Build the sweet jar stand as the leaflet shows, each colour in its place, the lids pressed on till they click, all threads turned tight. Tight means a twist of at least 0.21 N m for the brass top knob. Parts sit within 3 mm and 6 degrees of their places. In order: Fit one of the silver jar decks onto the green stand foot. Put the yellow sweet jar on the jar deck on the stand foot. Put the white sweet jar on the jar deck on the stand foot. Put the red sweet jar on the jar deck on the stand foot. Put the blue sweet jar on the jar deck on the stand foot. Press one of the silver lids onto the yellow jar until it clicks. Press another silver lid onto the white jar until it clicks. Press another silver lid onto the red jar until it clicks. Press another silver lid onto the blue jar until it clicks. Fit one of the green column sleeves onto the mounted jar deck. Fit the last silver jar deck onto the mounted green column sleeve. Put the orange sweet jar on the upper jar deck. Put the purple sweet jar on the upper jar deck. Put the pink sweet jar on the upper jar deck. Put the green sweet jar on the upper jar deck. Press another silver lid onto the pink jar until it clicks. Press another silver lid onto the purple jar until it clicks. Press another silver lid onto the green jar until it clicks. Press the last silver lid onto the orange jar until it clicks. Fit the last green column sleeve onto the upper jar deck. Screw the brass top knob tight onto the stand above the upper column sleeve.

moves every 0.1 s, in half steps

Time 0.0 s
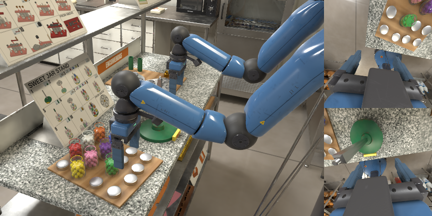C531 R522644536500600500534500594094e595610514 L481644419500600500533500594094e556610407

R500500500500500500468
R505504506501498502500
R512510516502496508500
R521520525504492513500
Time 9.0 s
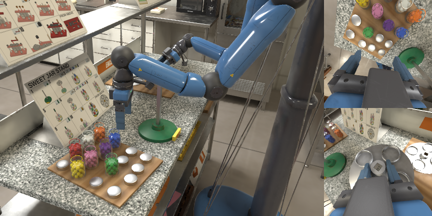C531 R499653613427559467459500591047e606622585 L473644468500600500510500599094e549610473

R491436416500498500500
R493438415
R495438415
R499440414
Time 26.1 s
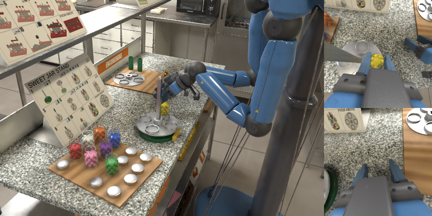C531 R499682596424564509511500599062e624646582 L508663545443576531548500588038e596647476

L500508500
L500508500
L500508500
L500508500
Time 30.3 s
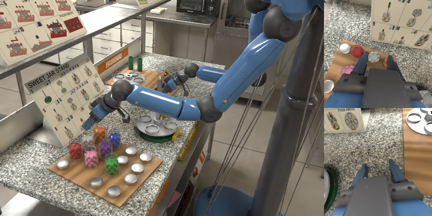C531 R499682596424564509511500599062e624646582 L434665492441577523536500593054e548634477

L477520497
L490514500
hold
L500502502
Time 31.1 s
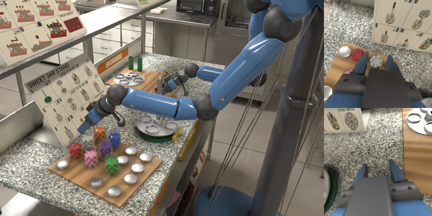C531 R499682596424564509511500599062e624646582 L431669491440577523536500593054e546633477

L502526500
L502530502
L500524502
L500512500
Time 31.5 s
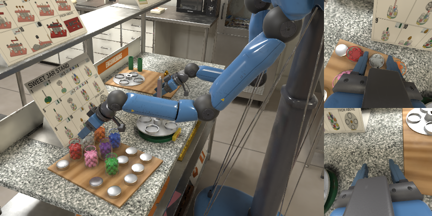C531 R499682596424564509511500599062e624646582 L431675491440577523536500593054e546633477

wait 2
L500500500500500500460
L500500500500500500460
L500498500500500500460
hold
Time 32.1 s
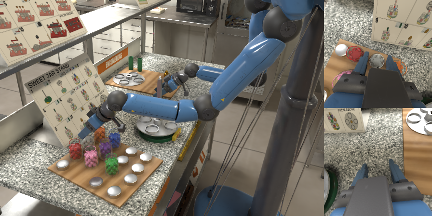C531 R499682596424564509511500599062e624646582 L431675491440577523536500593045e546633477

L500500500500500500460
L500500500500500500490
L502498500500500500490
L502484500500500500490
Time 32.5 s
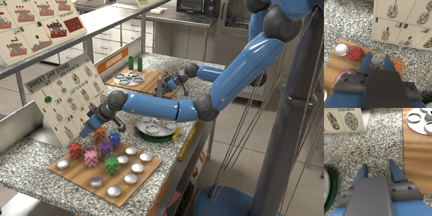C531 R499682596424564509511500599062e624646582 L431675491440577523536500593038e546633477

L502464500
L506442499
L515428494
L529424493
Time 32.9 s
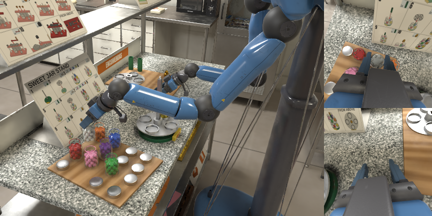C531 R499682596424564509511500599062e624646582 L434661490440577523536500593038e547633477

L540430497
L551442509
L560456521
L570470535
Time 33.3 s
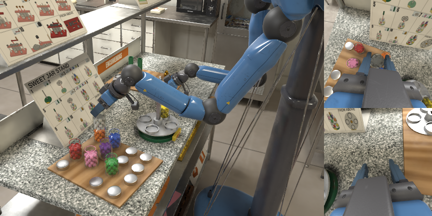C531 R499682595424564509511500599062e624646582 L446650493440577522535500594038e553637477

L578482544
L584494546
L586502544
L589510537
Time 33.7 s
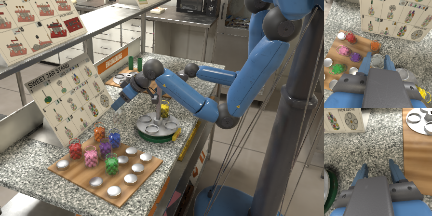C531 R499682596424564509511500599062e624646582 L464649503440577522535500594038e566643480

L590516533
L591522530
L589524531
L581520533
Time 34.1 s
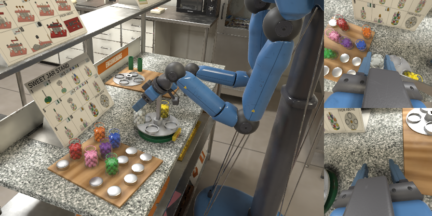C531 R499682595424564509511500599062e624646582 L484653510440577522535500594038e585647479

L569518531
L553524527
L538526522
L522526514
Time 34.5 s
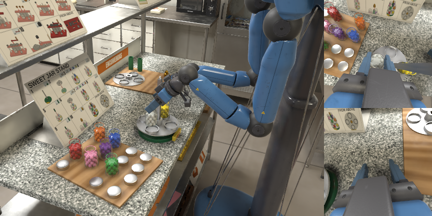C531 R499682596424564509511500599062e624646582 L494658515440577522535500594038e597647476

L510522506
hold
L500502500
hold
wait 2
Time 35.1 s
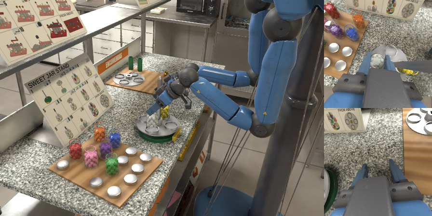C531 R499682596424564509511500599062e624646582 L495661516440577523536500593038e599647475

L500502500
L500506500
L500510500
L500510500500500502500
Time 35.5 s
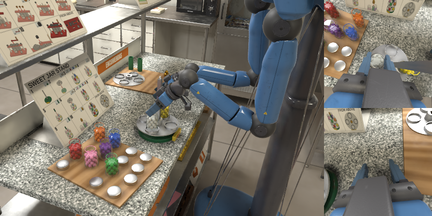C531 R499682596424564509511500599062e624646582 L495663516440577523536500593038e599647475

L500508500
L502508500
L502508500
L500510500
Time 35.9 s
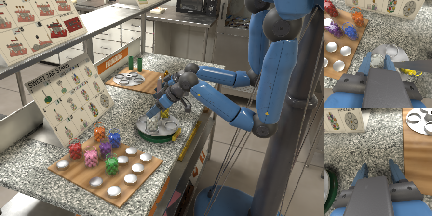C531 R499682595424564509511500599062e624646582 L495665516440576523536500593038e600647474

L500510500
L500508500
L500504500
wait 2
L500500500500500500516
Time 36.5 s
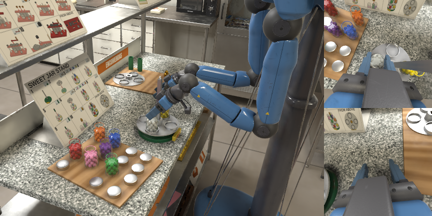C531 R499682596424564509511500599062e624646582 L495666516440576523536500593038e601647474

hold
hold
hold
hold
hold
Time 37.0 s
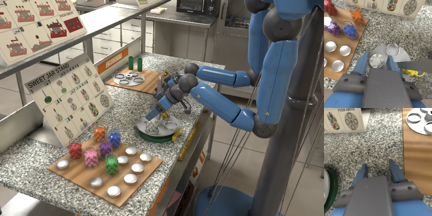C531 R499682596424564509511500599062e624646582 L495666516440576523536500593054e601647474

L502490500
L502474500
L497462495502500500500
L489462488
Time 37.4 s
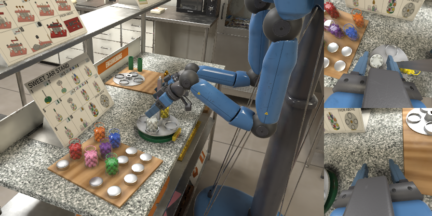C531 R499682596424564509511500599062e624646582 L495661515440576523536500593054e599647475

L473474480
L454486469
L436498461
L420506457
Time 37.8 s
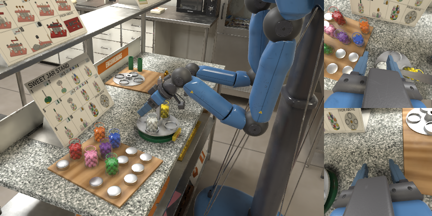C531 R499682596424564509511500599062e624646582 L485658509440576524536499593054e591647478

L411506453
L411504453
L412504455
L412506455
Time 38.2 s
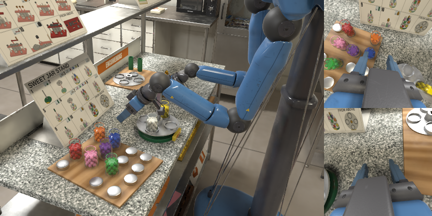C531 R499682596424564509511500599062e624646582 L465659499440577524536499593054e574645478

L412508455
L411510453
L411510453
L410510455
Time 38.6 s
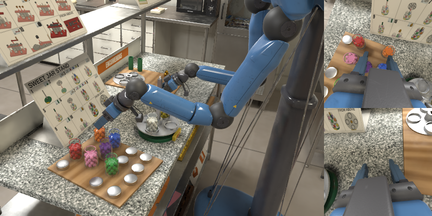C531 R499682596424564509511500599062e624646582 L448661489440577524536499593054e558639476

L412510457
L419508459
L432510464
L446518471498498500500
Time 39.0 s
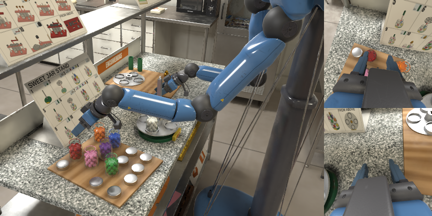C531 R499682595424564509511500599062e624646582 L428664479440577524536499593054e542630472

L465522481
L482522492
L494518499
hold
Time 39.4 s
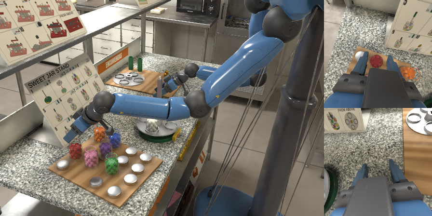C531 R499682595424564509511500599062e624646582 L422668476440577523535500594054e537626471

hold
hold
L500514500
L500528500
